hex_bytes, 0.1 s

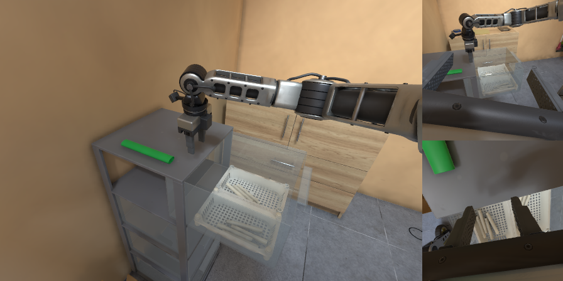R -32 343 533, 2 99 14, 45 -14 88, 53. L -217 125 96, 64 7 77, 73 25 -63, 110. Camera 619, 2 52 85, 100 -4 0

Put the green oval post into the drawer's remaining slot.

8F776F7B98838017FD83B800800801800800800000
